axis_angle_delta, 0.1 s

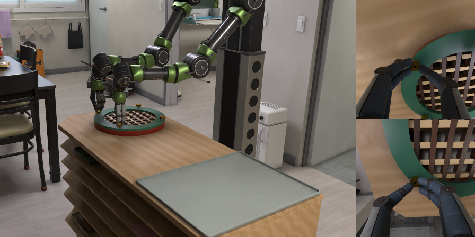R 644 -172 908, 0 3 -100, -5 100 3, 10, tips 0 -14 145, 12 13 148, -12 13 147. L 648 51 907, 1 2 -100, -27 -96 -2, 12, tips 0 14 146, 12 -15 148, -12 -15 148. Base. Camera 1510 1632 1527, -57 -76 -32, -81 59 3

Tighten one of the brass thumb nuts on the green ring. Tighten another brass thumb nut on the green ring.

right position: -0.1 -0.1 0.1; rotation: -0.02 -0.02 1.00 39.0; gripper: 1.3; thumb: 0.0 -0.1 0.0; index: 0.0 0.7 0.2; middle: 0.0 0.0 0.0
left position: -0.1 -0.1 0.2; rotation: -0.03 -0.01 1.00 35.5; thumb: 0.0 0.1 0.0; index: 0.0 0.1 -0.1; middle: 0.0 0.1 -0.1
base: 0.0 0.0 0.0
